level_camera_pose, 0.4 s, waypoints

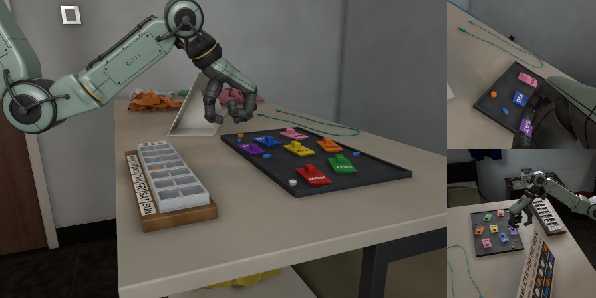R 7 166 752, -12 99 11, 94 7 34, 12, tips 22 34 129, 23 79 130, 8 52 90, -13 48 80. Base. Camera 230, -1 29 96, 100 3 0
R502542438488599511594507534012t500500500i500500500m500500500r500500500 B500500500

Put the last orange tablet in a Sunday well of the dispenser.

R511546463485597517594508534013r500500499
